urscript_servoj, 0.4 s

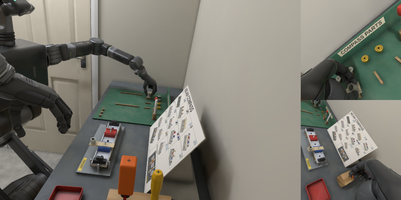R joints 108 57 -69 72 107 -91 -29, 518 -350 312, 0 0 -100, 64 77 0, 64, tips 14 7 124, 21 86 126, 4 87 126, -13 87 122, -27 89 109. L joints 108 79 -115 87 75 -46 31, 513 537 51, 0 0 -100, -97 -26 0, 12, tips 15 -32 124, 24 -58 125, 6 -60 125, -10 -41 61, -21 -40 54. Torso joints 270. Base. Camera 846 -651 593, -23 87 -43, 94 31 11
servoj([1.8767, 0.9986, -1.2091, 1.2566, 1.8760, -1.5967, -0.5017]) # right
rq_move(84) # right
set_thumb([0.014, 0.007, 0.124]) # right
set_index([0.021, 0.086, 0.126]) # right
set_middle([0.004, 0.087, 0.126]) # right
set_ring([-0.013, 0.087, 0.122]) # right
set_little([-0.027, 0.089, 0.109]) # right
servoj([1.8785, 1.3730, -2.0016, 1.5128, 1.3081, -0.8015, 0.5446]) # left
rq_move(223) # left
set_thumb([0.015, -0.032, 0.124]) # left
set_index([0.024, -0.058, 0.125]) # left
set_middle([0.006, -0.060, 0.125]) # left
set_ring([-0.010, -0.041, 0.061]) # left
set_little([-0.021, -0.040, 0.054]) # left
set_torso([0.270])
set_base([0.000, 0.000, 0.0000])

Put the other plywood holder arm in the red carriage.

rq_move(85) # right
set_thumb([0.015, 0.007, 0.124]) # right
set_middle([0.004, 0.087, 0.125]) # right
set_ring([-0.013, 0.087, 0.121]) # right
servoj([1.9309, 1.3942, -1.9246, 1.6418, 1.3813, -0.9004, 0.3974]) # left
rq_move(254) # left
set_thumb([0.016, -0.044, 0.121]) # left
set_index([0.023, -0.052, 0.124]) # left
set_middle([0.006, -0.054, 0.123]) # left
set_ring([-0.010, -0.042, 0.057]) # left
set_little([-0.021, -0.041, 0.052]) # left
set_base([0.000, 0.000, -0.0001])
